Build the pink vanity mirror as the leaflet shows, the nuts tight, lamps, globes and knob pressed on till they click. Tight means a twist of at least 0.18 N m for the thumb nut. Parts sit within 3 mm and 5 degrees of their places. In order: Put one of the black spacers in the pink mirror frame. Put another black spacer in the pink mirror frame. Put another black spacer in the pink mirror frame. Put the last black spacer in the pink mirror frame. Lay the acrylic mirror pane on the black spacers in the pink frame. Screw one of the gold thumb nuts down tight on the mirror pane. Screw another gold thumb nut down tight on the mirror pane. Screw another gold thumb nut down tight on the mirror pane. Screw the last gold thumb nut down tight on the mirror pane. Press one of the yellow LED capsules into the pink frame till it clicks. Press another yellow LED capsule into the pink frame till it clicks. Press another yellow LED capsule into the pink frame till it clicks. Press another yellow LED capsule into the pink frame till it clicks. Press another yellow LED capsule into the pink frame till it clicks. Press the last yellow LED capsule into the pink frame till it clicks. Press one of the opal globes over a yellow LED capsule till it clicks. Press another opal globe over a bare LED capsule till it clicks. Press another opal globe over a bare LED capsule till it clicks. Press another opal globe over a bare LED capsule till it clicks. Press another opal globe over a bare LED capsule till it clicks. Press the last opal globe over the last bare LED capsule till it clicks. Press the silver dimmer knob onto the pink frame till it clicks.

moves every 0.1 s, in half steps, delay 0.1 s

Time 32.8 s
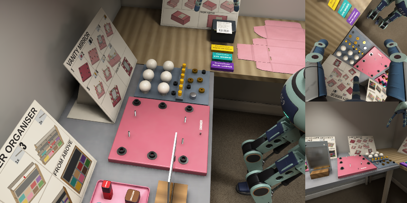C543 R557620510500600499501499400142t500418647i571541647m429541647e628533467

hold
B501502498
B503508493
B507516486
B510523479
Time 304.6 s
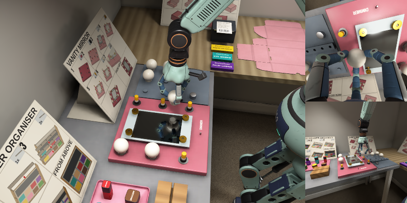C543 R520679446500600500422500437042t500471646i526515646m475514646e578553441

R508498395500492500500
R510500393498490499500
R512504396498490499500
R510506393498492499500
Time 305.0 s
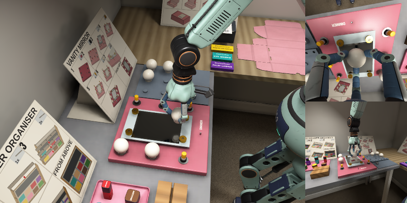C543 R522679423500600501427500432042t500471646i526515646m475514646e579551431

R510506395498492499500
R511508404498490499500
R509512420498490499500
R505514444498494499500
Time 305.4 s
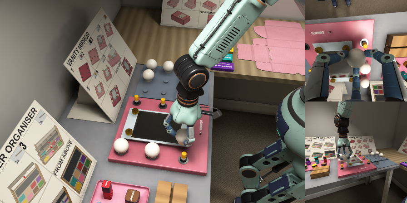C543 R524681402500600501431501427042t500471646i526515646m475514646e579553421

R502514465497496501500
R501508485
hold
hold
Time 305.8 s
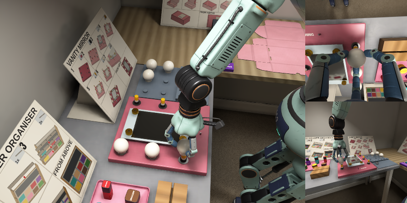C543 R525683395500600500433500425042t500471646i526515646m475514646e577555417

R501502503
R501508504t500521491m528486485
R501520504
R499530502
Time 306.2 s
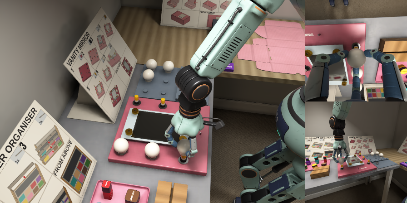C543 R525684396500600500433500425042t500472646i526515646m476515646e577555417

R500532500
R500532500
R500528500
R500524500
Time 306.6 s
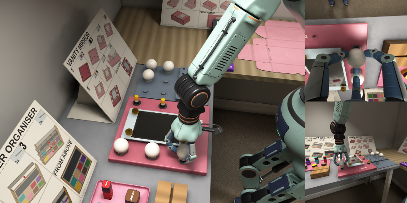C543 R525691396500600500433500425042t500472646i526515646m476515646e574559416

hold
R500504500
Ri471485484
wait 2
R500508500
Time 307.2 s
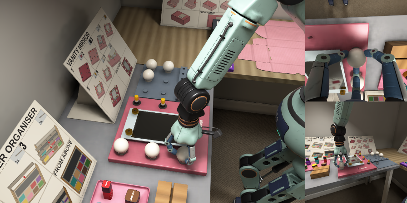C543 R525694396500600500433500425042t500472646i526515646m476515646e572560415

R500516500
R500522500
R500528500
R500528500i473485486m527484485
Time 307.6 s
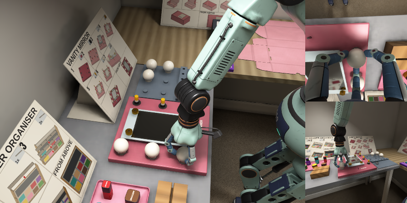C543 R525694396500600500433499426042t500472645i526515645m476515645e571561415

hold
hold
hold
R500502500t500515494i480489492m520489491
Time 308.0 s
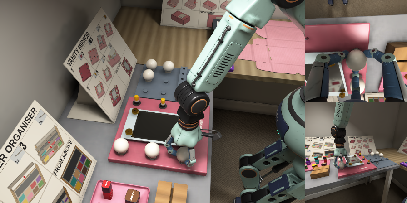C543 R525696396500600500433499426039t500472645i526513644m476512644e570562415

R498492499t500505498i493496498m507496498
R498490499t500499500i501500500m499500500
R498488499t500497500i502501500m498501500
R500476500t500497500i503502500m497502500
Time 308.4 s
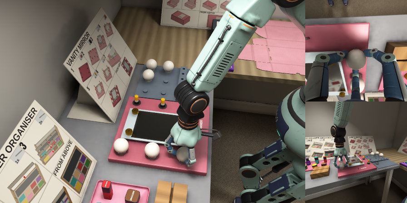C543 R525696396500600500433500426043t500470645i527513645m475512645e571562415

R499460502t500501499i499500499m501500499
R500440506t500500499i500501499m499501499
R496424518t500498500i501501500m497503500
R488432547t500496501i502503501m496504501
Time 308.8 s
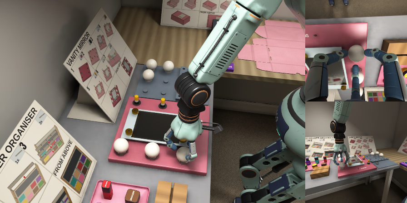C543 R524687396499600500433499425046t500469645i528515644m473513645e575557417

R479448577t500496502i503503502m496504502
R475468595
R473482601503500499500t500498501
R472494603
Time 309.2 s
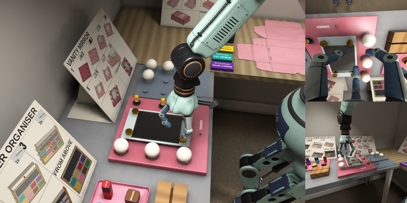C543 R521675411500600499433499425055t500464646i531518646m469517646e580551425

R471500604
R475504601
R475506601
R472508603
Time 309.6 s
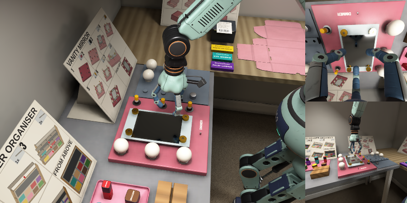C543 R515674433500600500434500425056t500464647i531518646m469518646e578552434

R473512601
R473514601
R472516603
R472516603
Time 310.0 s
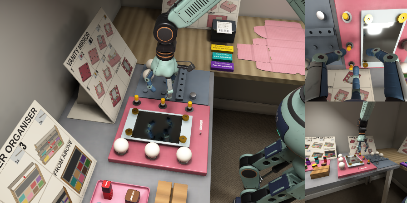C543 R509677455500600499434500425056t500464647i531518646m469518646e573557444

R473518599
R475520601
R475522601
R473526601
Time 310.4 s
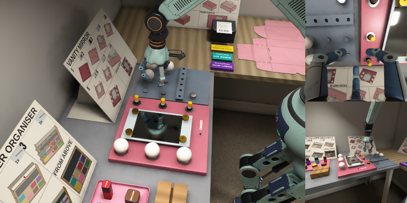C543 R503680478500600499434500425056t500464647i531518646m469518646e568566455

R474528597
R477528587502502501500
R480526574
R486524552
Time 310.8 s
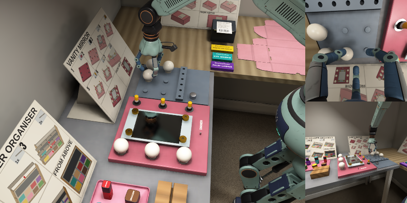C543 R497686499500600499433500426056t500464647i531518646m469518646e563578466

R492518529
R495510513
hold
R500500500500500500500
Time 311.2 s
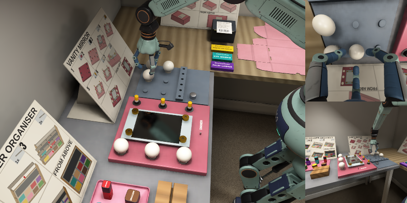C543 R495690507500600500433500426056t500464647i531518646m469518646e562585470

hold
hold
R499522497
R499542497
R499542497
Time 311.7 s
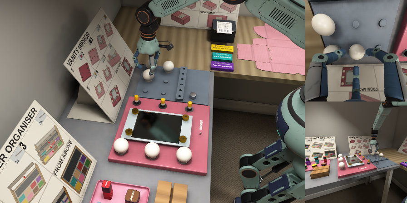C543 R495692506500600500433500426056t500464647i531518646m469518646e561586470

R499528497t500505500i496498500m504498500
R500516500
Rt500505500m504498500
R500502500t500505500i496498500m504498500
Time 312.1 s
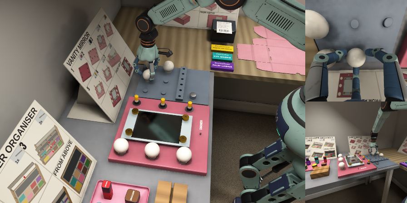C543 R495699506500600500433500426050t500467647i529517646m471517647e560590471

Rt500506500m504498500
Rt500500499i501500500m504498500
Rt500505498i495497498m505497498
R500498500t500514494i483490493m516490493
